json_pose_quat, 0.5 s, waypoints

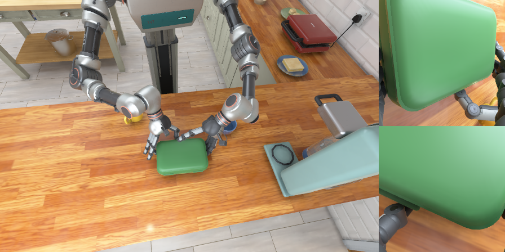R 670 -166 38, 47 14 -87, 27 -96 -1, 87, tips 0 -42 145, 23 99 132, 0 62 144, -23 99 132. L 721 -64 81, 12 -69 -72, -26 -72 65, 126, tips 0 76 145, 23 -74 147, 0 -75 146, -23 -75 146. Base. Camera 983 -213 742, -46 20 -86, 33 94 5
{"right": {"position": [0.670, -0.166, 0.038], "rotation": [0.038, -0.958, -0.129, -0.253], "gripper": 0.087, "thumb": [0.000, -0.042, 0.145], "index": [0.023, 0.099, 0.132], "middle": [0.000, 0.062, 0.144], "ring": [-0.023, 0.099, 0.132]}, "left": {"position": [0.721, -0.064, 0.081], "rotation": [0.361, 0.921, -0.100, 0.102], "gripper": 0.126, "thumb": [0.000, 0.076, 0.145], "index": [0.023, -0.074, 0.147], "middle": [0.000, -0.075, 0.146], "ring": [-0.023, -0.075, 0.146]}, "base": [0.000, 0.000, 0.000]}

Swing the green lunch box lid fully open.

{"right": {"position": [0.672, -0.144, 0.046], "rotation": [0.108, -0.948, -0.117, -0.275], "gripper": 0.043, "thumb": [0.000, -0.028, 0.143], "index": [0.023, 0.100, 0.132], "middle": [0.000, 0.030, 0.147], "ring": [-0.023, 0.100, 0.132]}, "left": {"position": [0.713, -0.087, 0.082], "rotation": [0.396, 0.907, -0.105, 0.094], "gripper": 0.116, "index": [0.023, -0.049, 0.153], "middle": [0.000, -0.044, 0.154], "ring": [-0.023, -0.046, 0.153]}}
